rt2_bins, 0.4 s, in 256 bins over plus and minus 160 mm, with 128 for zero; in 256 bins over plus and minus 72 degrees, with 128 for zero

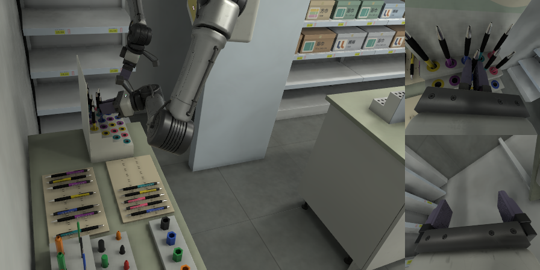R 303 -221 143, 31 -4 -95, 14 99 0, 94. L 365 91 159, 93 -11 -34, -12 -99 0, 8. Base. Camera 249 1186 871, -17 -79 -59, -98 12 12

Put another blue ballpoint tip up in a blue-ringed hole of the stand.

0 128 128 128 128 128 128 0 128 128 123 128 128 128 206 128 128 128
